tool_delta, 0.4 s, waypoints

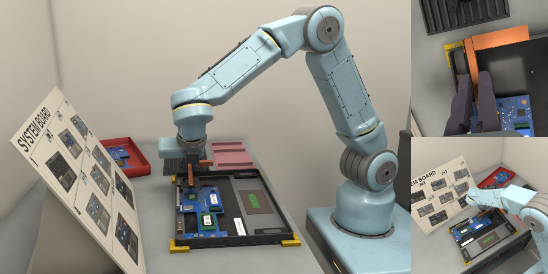R -40 341 864, -4 87 49, 100 0 8, 9. Camera 1257, 0 29 96, 100 2 0

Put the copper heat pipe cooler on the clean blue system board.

R482501505501499500491
